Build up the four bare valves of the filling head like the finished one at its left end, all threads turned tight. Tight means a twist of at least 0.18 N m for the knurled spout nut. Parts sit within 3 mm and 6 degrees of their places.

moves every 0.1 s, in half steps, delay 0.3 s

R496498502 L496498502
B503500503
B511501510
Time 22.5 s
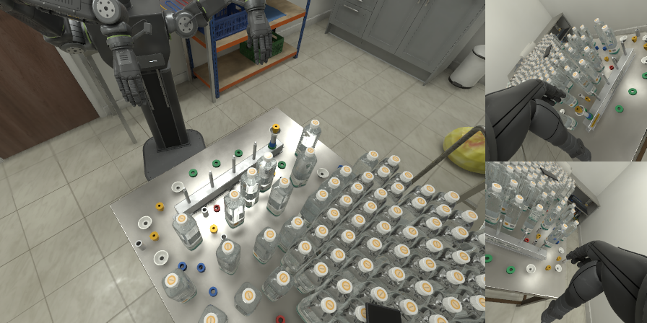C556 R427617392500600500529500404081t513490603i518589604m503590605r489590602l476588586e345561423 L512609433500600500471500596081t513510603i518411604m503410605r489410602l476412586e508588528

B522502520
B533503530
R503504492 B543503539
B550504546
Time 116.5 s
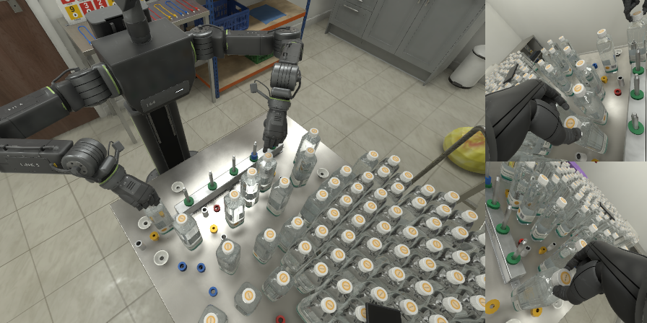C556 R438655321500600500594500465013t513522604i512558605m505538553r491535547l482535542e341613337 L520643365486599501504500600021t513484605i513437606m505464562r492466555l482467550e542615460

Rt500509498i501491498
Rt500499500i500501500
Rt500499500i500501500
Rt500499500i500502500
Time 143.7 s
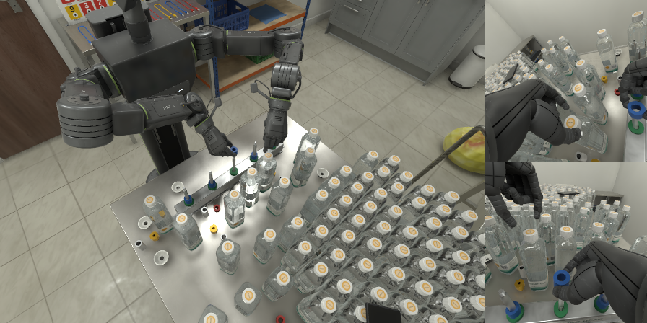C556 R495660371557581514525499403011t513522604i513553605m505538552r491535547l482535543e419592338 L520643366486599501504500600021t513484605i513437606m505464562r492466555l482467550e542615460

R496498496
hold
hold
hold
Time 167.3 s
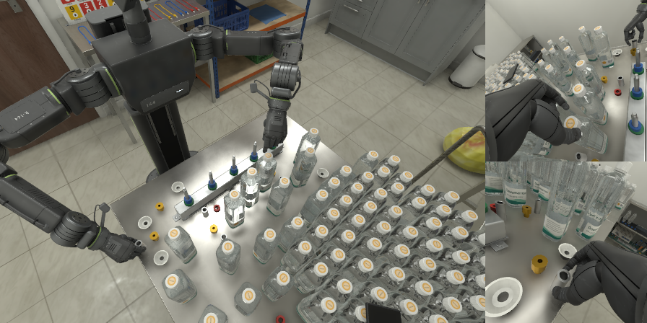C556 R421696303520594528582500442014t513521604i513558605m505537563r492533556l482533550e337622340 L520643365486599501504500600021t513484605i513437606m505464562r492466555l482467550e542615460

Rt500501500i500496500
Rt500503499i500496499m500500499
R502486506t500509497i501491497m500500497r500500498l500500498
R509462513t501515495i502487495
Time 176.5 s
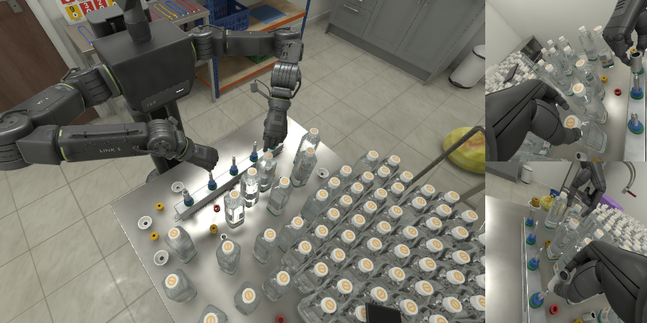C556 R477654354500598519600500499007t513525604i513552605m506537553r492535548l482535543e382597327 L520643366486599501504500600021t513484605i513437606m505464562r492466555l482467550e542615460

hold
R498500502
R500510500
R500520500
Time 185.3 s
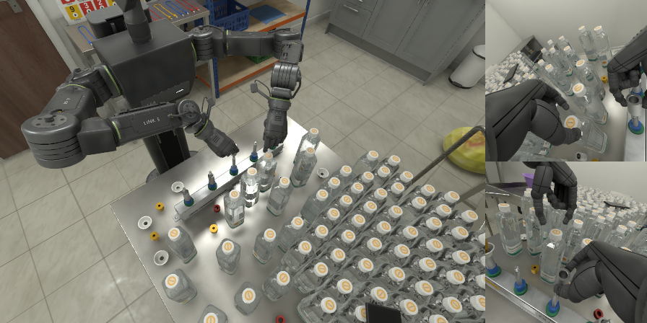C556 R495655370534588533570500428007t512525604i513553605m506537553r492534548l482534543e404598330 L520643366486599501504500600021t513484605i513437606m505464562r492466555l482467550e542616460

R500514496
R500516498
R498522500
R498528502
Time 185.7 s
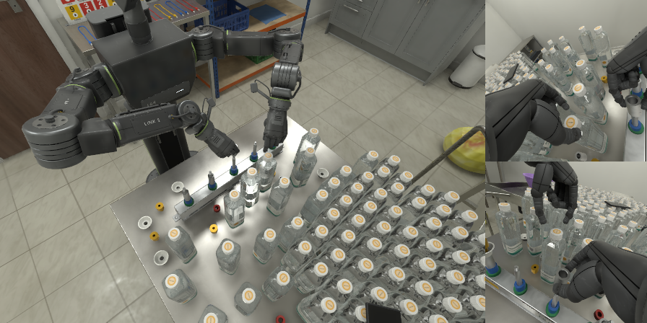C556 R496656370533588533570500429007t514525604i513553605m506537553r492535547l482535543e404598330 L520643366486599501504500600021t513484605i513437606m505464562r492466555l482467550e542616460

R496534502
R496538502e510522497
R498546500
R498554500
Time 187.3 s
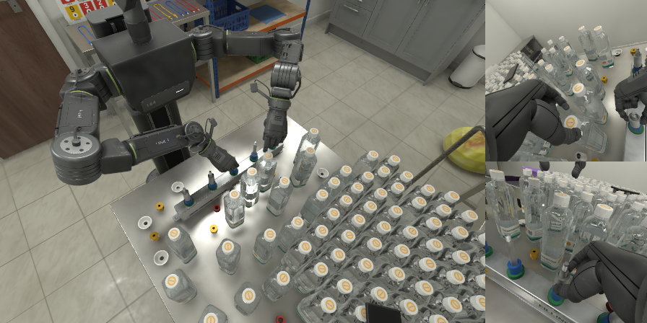C556 R496677369533588533570500429008t514525605i513552605m506537553r491536547l482535543e408612328 L520643366486599501504500600021t513484605i513437606m505464562r492466555l482467550e542616460

R498498500t500499500i500501500 L597500506501460490500e499486516
R489478493t500498500i500502499 L603500505503452488500e499484514
R478452482498500500500t500498500i500503500 L603500507503448486500e499484508
R465426467496498502500t500495500i500506500m500500503r500500502l500500502 L601498508503448484500e500492498
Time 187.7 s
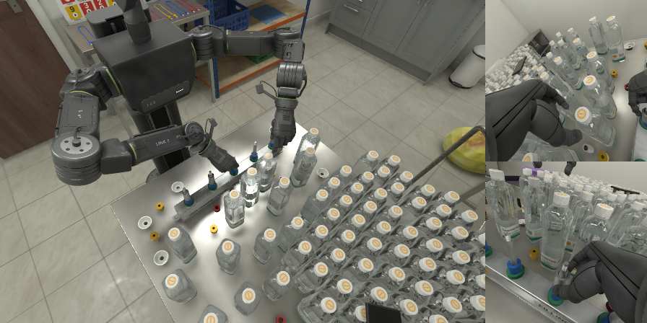C556 R496677369533588533570500429010t513523605i513554606m506537553r491536547l482535543e408612328 L527643366488599500496499600025t512486605i513435606m505464562r492466555l482467550e542615462

R454408456494494504500t500496500m500499506r500499503l500499503 L599500506503452486500e500494494
R445398446494492504500m500499507r501498504l500498505 L591500504503460488500
R443396443495492506500m500499506r500499505 L577500504501470492500
R443400443494494504500i500501500m500500504r500500503l500500503 L548500504501482494500
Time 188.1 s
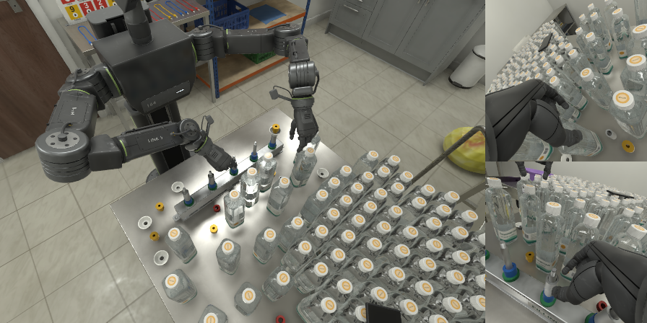C556 R492669366533589532570500429016t513519605i513558605m506537554r491535548l482535544e404608327 L546643367495600499466499594025t512487605i513435606m505464562r492466555l482467550e542613463

R445404444496494504500r500501503l501500501
R452418452t500501500r500500502l501500501
R461434463l501500501e439472515
R476458476l500500501e463482511 L498498500
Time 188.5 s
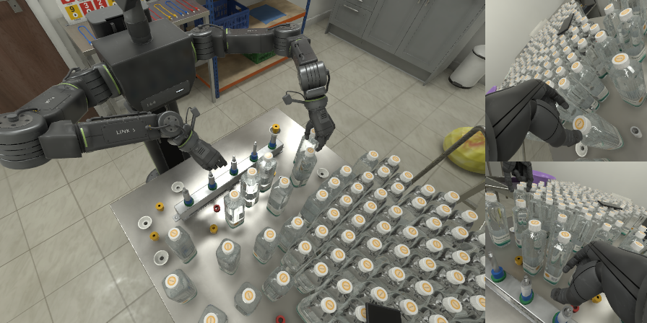C556 R484653356529591530573499432018t513517605i513560605m506536561r491534553l481533548e389596328 L558644367499600500451500587025t512487605i513435606m505464562r492466555l482467550e542613462

Rt499500500r500500501l500500501
R496492496
hold
hold
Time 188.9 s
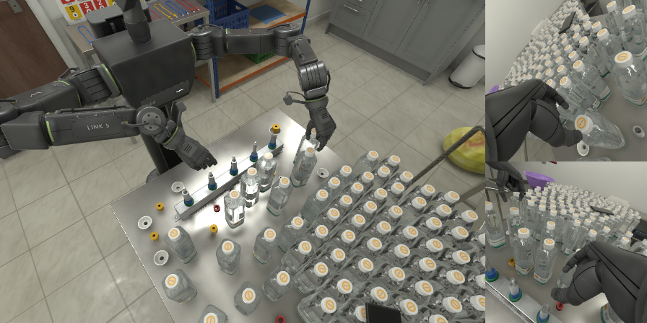C556 R478644351528591530574500433018t513518605i513561605m506536562r492534555l482533549e377591330 L559644368500600500451500587025t512487605i513435606m505464562r492466555l482467550e542613462

hold
hold
L498516502
L498534502
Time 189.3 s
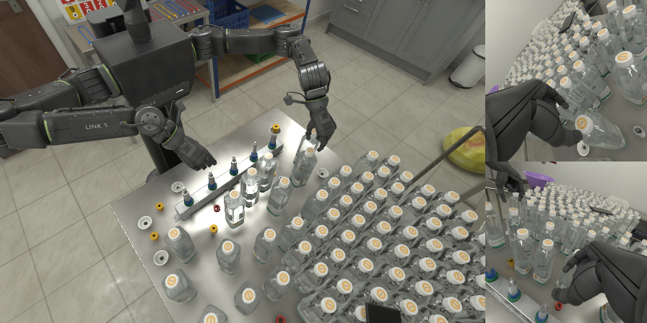C556 R478643350528591530574500433018t512518605i513561605m506536562r492534555l482533550e376590330 L559644367500600500451500587025t512487605i513435606m505464562r492466555l482467550e542613462

L498548502
L496550502
L496540500
L496532500t500496500i500504500
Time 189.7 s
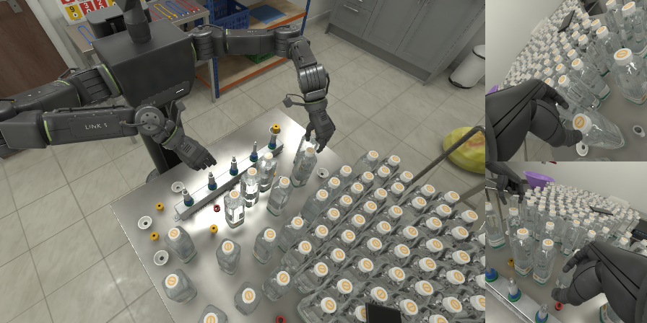C556 R478643350528591530574500433018t512518605i513561605m506536562r492534555l482533550e376590330 L559647368500600500451500587025t512487605i513435606m505464562r492466555l482467550e542614462

L496520500t500494500i500506500
L498512502i500507500
Lt500495500i500507500
Lt500496500i500507500
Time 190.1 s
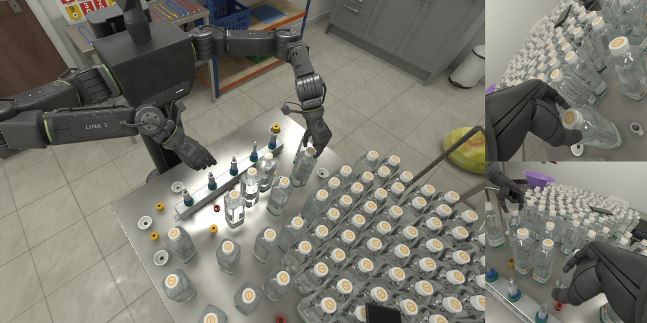C556 R478643350527591530574500433018t512518605i513561605m506536562r492534555l482533550e376590330 L559653367500600500451500587023t512485605i513436606m505464562r492466555l482467550e542617463

Lt500496500i500502499
Lt501489497i501514496m500500499l500500499
Lt502477493i503525491m500500497r500500498l500500498
Lt504469487i506533485
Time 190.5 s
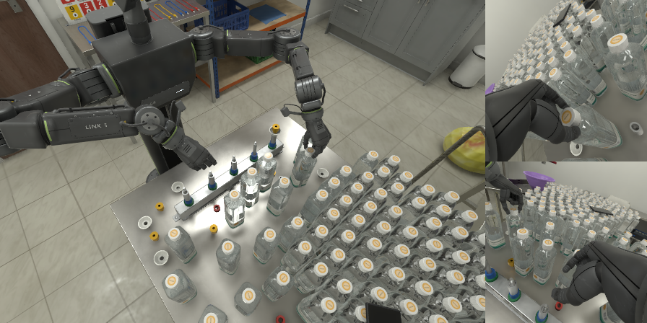C556 R478643350528591530574500433018t512518605i513561605m506536562r492534555l482533550e376590330 L559655368500600500451500587016t512481605i513441606m505464562r492466555l482467550e542617463

L498496500m500500497r500500498l501500498
L498490500t503468487i506532485m500500497r500500498l501500498
L500486500r500500498
L504484496m500500497r500500498l500500498
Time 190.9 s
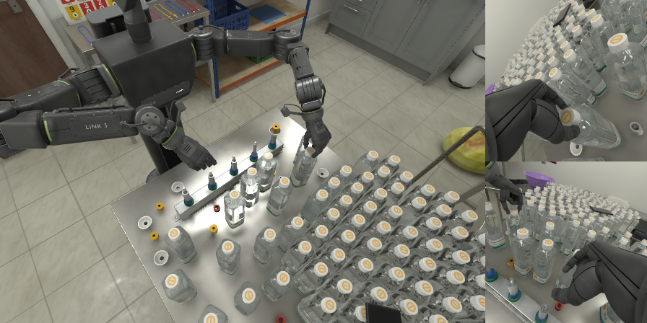C556 R478643350527591530574500433018t512518605i513561605m506536562r492534555l482533550e376590330 L559655368500600500451500587014t513479604i512443605m505464560r492466553l482467548e542617463

L511484491
L521488484m500500497r500500498l500500498
L528488480
L532490479m500499498r500500498l500499498
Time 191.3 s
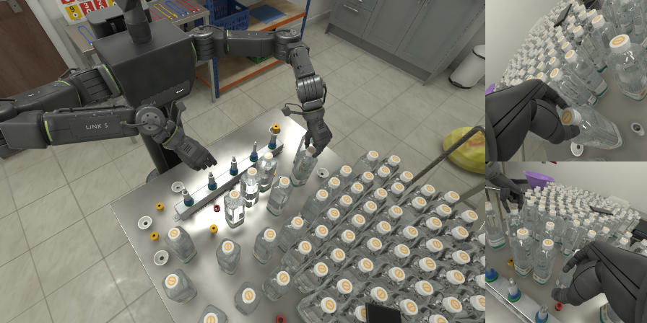C556 R478643350527591530574500433018t512518605i513561605m506536562r492534555l482533550e376590330 L559654367500600500451500587014t512479604i513444606m505464556r492466551l482467546e542617463

L530492479
L525494484498500498500e496498478
L515496489t504468487m500499499r499499499l500499499e497494484
L506498496
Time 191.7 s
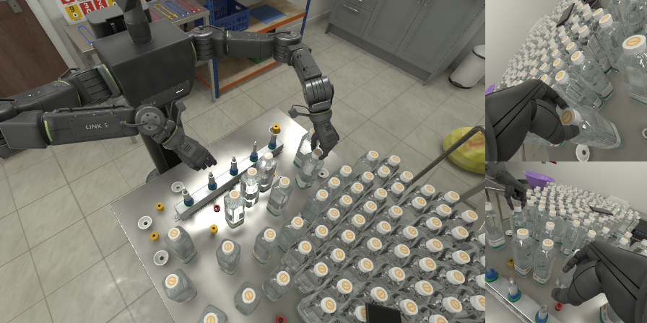C556 R478643350527591530574500433018t512518605i513561605m506536562r492534555l482533550e376590330 L564653364500600500451500587014t512479604i513444606m505463554r492466549l482467544e542617459

L500502500
L498504502
L498506502t505468487r500499499
L498506502
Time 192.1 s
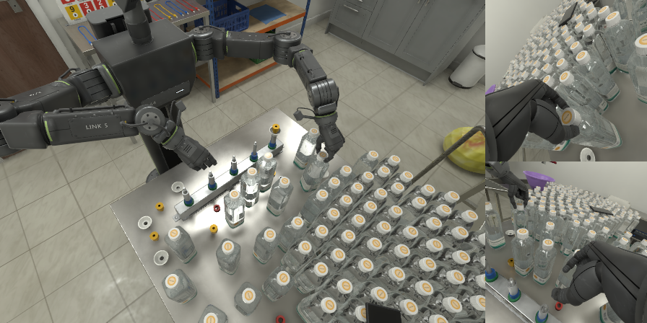C556 R478643350527591530574500433018t512518605i513561605m506536562r492534555l482533550e376590330 L567653362500600500451500587014t512479604i513444606m505462553r491465548l482465543e541616456

L496504502
hold
hold
hold
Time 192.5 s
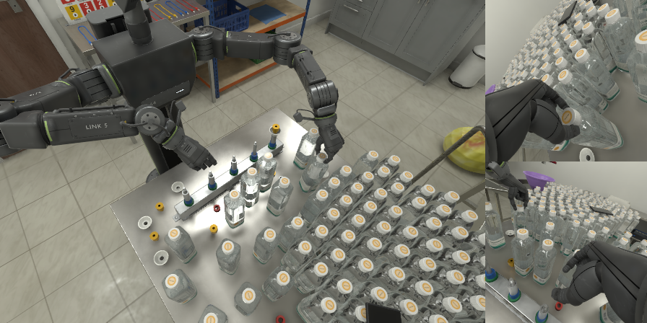C556 R478643350527591530574500433018t512518605i513561605m506536562r492534555l482533550e376590330 L567655362501600499451501587015t513480605i513444606m505462552r491464547l482465543e541617456

hold
L498496500
hold
hold
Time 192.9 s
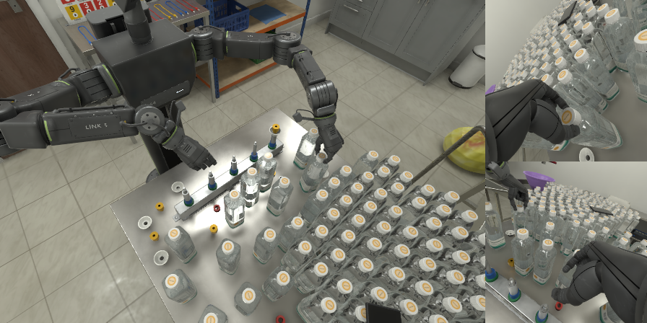C556 R478643350528591530574500433018t512518605i513561605m506536562r492534555l482533550e376590330 L567655362501600499451501587015t513479605i513444606m505462552r491464547l482465543e541617456

hold
L496498502t502479494i502521493
Lt500496499i500504499
Lt500501500i501499500
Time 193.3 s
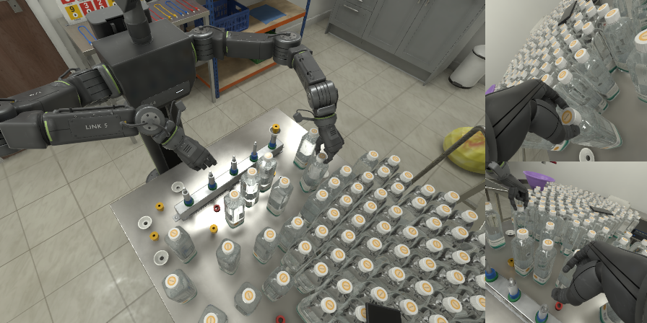C556 R478643350527591530574500433018t512518605i513561605m506536562r492534555l482533550e376590330 L567655362501600500451501587015t513480605i513444606m505462552r491464547l482465543e541617456

Lt500502500i501499500
Lt500502500i501499500
Lt500502500i500499500
Lt500506500i500494500m500501503r500500501l500500501
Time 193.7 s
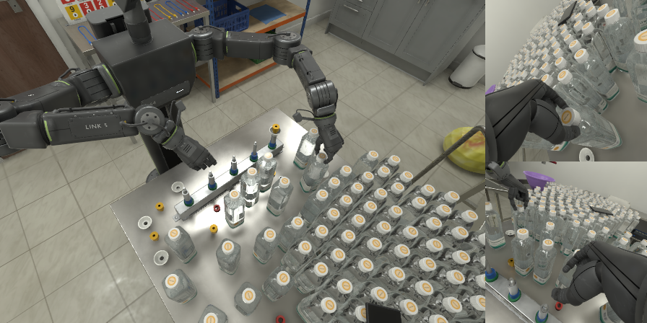C556 R478643350528591530574500433018t512518605i513561605m506536562r492534555l482533550e376590330 L567654362501600499451501587017t512481605i513441606m505462552r491464547l482465543e541617456

Lt500506500i500492499m500500505r500501503l500501503
Li500493499m500500505r500503504l501502504
Lt500502500i500498500m500500505r500501505l500502504
L496490502m500501504l500500503
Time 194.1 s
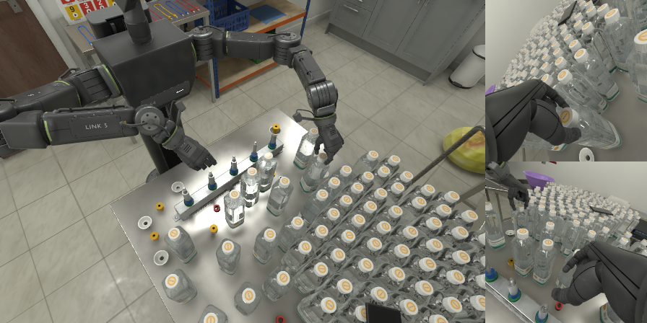C556 R478643350528591530574500433018t512518605i513561605m506536562r492534555l482533550e376590330 L567655362501600500451501587023t512485605i513437606m505462554r492465548l482465543e541617456

L492466503500502502500i500502500m500501504r500500502l500500503
L474442506498504504500t501499500r500500502
L443426511497508506500t500499500
L409434516495510510500t500495500i499504500m500500501r500500502
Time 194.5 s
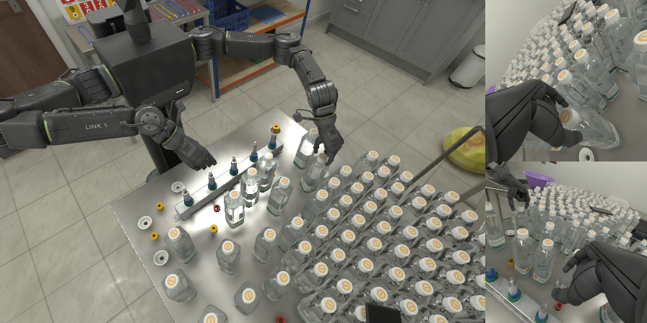C556 R478643350528591530574500433018t512518605i513561605m506536562r492534555l482533550e376590330 L567654362500600500451501587028t512488605i513433606m505463560r492466553l482467548e541617456

L387464519495512512500t500494499i500506499r500500501
L385506520495514514500t500499500i500501500r500500501
L407560518495514514500t500497500i500503500e504528530
L435602513493514515500t501487498i501513498m500500498r500500499l500500499e504542526
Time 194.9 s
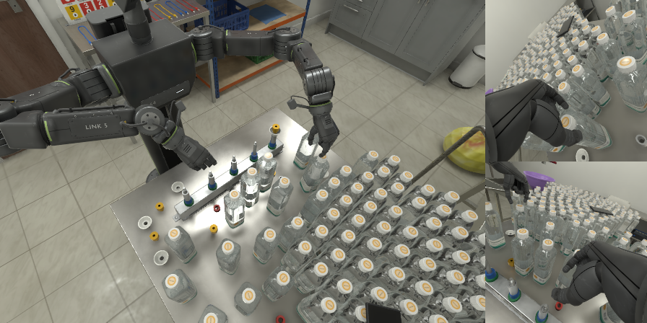C556 R478643350527591530574500433018t512518605i513561605m506536562r492534555l482533550e376590330 L558644363497600498455501589024t513486605i512436605m505463562r492466555l482467549e541614459

L463632509493514515500t500499500i500501500m501500500r500500501l500500501e502552522
L480640506495512514500m500500501
L490640505495510512500m500500501r500500501
L496628504
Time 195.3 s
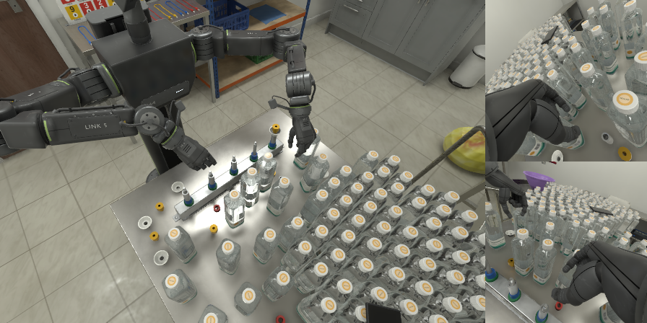C556 R478643350528591530574500433018t512518605i513561605m506536562r492534555l482533550e376590330 L543653365489599495461500592011t513477604i513444604m505463561r492466555l482467549e542617464

L498610504498504504500
L498582502
L498548502
hold
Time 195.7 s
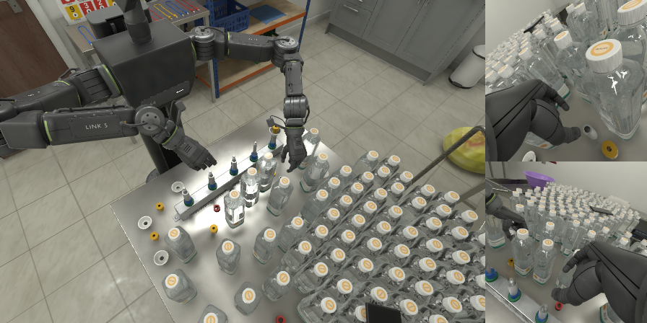C556 R478643350527591530574500433018t512518605i513561605m506536562r492534555l482533550e376590330 L542675366482598493466500594019t512483604i513439605m505463562r492466556l482467550e542626466

hold
hold
L498498500
hold
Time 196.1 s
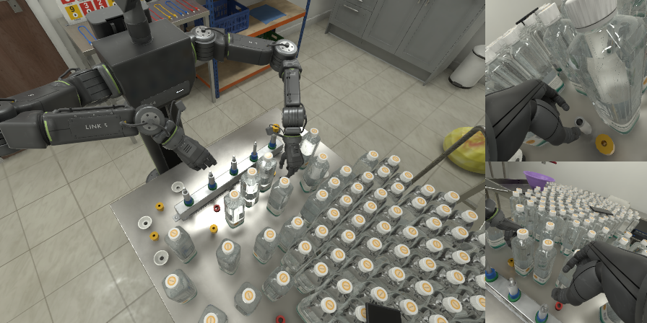C556 R478643350528591530574500433018t512518605i513561605m506536562r492534555l482533550e376590330 L542684366482598494467500594019t512483604i513439605m505463562r492466556l482467550e542631466

hold
L496520498
L496540496
L496554494e497518484
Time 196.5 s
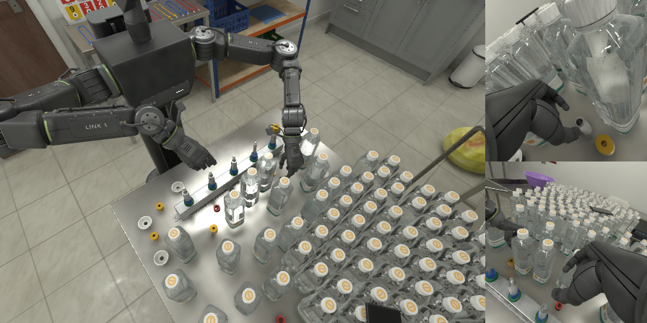C556 R478643350528591530574500433018t512518605i513561605m506536562r492534555l482533550e376590330 L542684366482598494467500594019t512483604i513439605m505463562r492466556l482467550e542631466

L496556494
L496546496
L496536496t500496500i500502500
L496524500t500494500i500504500
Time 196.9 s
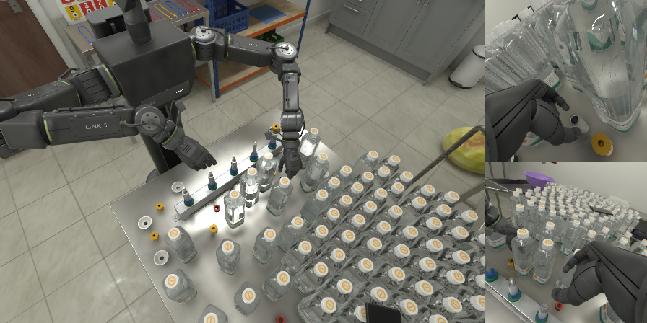C556 R478643350528591530574500433018t512518605i513561605m506536562r492534555l482533550e376590330 L541690365482598494467500594019t512483604i513439605m505463562r492466556l482467550e541633464

L498514500
Lt500495500i500504500
Lt500496500i500504500
Lt500496500i500504500
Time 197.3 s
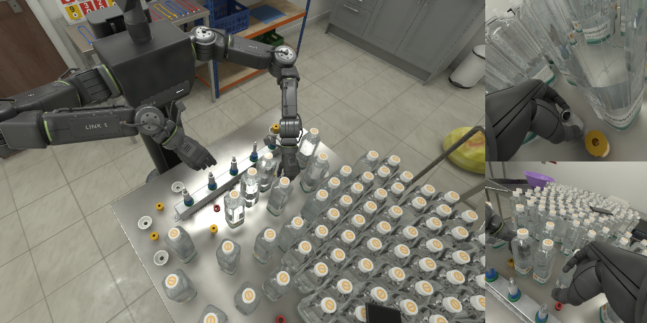C556 R478643350528591530574500433018t512518605i513561605m506536562r492534555l482533550e376590330 L541696364482598494467500594016t512480604i513440605m505464562r492466556l482467550e541635463

Lt500496500i500504500
Lt500498499i500502499
Lt501493498i501507498m500500499r500500498l501500499
L498484502t501487496i502512496m500500497l501500498
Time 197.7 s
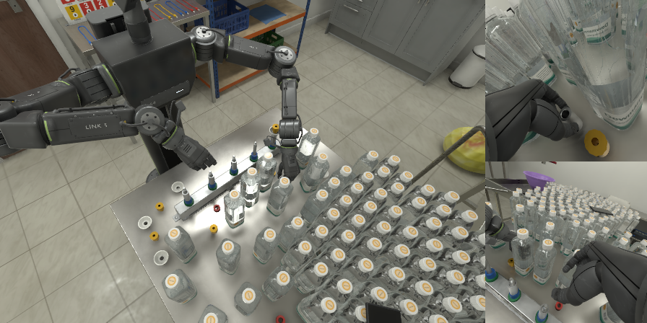C556 R478643350528591530574500433018t512518605i513561605m506536562r492534555l482533550e376590330 L541696364482598494467500594009t513475605i513444605m505464562r492466556l482467550e541636462

L498454502t501485495i502514496r500500497
L498418500m500500497l501500498
L498384500m500500497r500500498l501500498
L498364500r500500498e507444507
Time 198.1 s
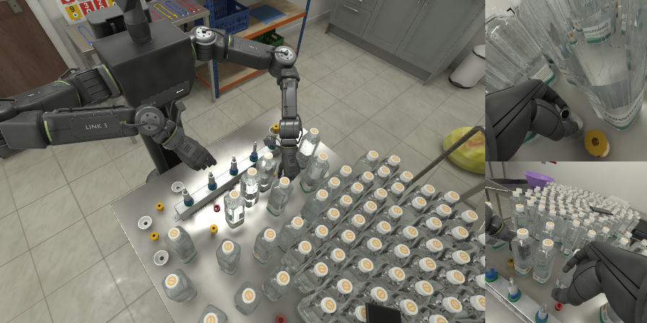C556 R478643350527591530574500433018t512518605i513561605m506536562r492534555l482533550e376590330 L541696365482598494467500594007t513474604i513446605m505463560r492466554l482467549e541636463

L498352500500498500500i502514495m500500497r500500498l500500498
L496348502500496500500
L493348507500494500500t502487496m500500497r500500498l500500498
L479356518500494500500
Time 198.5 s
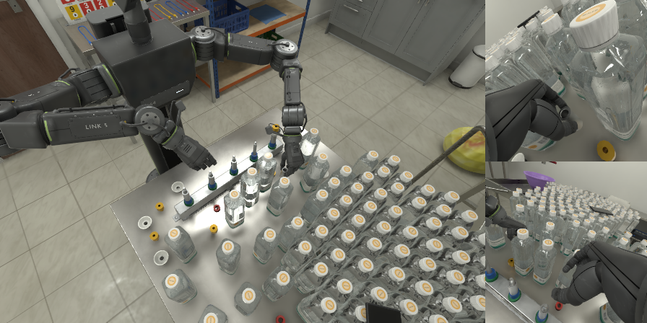C556 R478643350528591530574500433018t512518605i513561605m506536562r492534555l482533550e376590330 L541678364482598493467500594006t512473604i513445605m506463557r492467552l483467547e542630464

L460366531500494500500r500500498l500500498
L436400551500494500500m500499499r500499498l500499498e497456534
L415448569500494500500
L403498582
